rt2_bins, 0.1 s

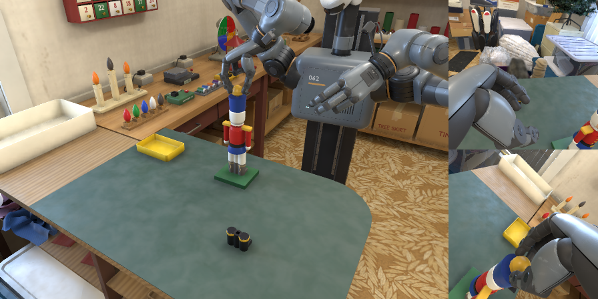R 485 -205 297, 1 1 -100, 3 -100 -1, 22, tips 18 28 123, 25 66 125, 6 66 125, -13 42 57. L 507 21 303, -7 -71 -71, -99 10 -1, 36, tips 17 -21 124, 26 -73 125, 6 -73 125, -13 -40 67. Camera 1259 128 604, -77 -38 -51, -43 90 -1

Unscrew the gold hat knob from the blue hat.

0 128 128 128 128 128 170 237 128 128 128 128 128 128 128 128 128 128 128 128 128 128 128 128 128 128 160 128 128 128 128 128 128 128 128 128 128 128 128
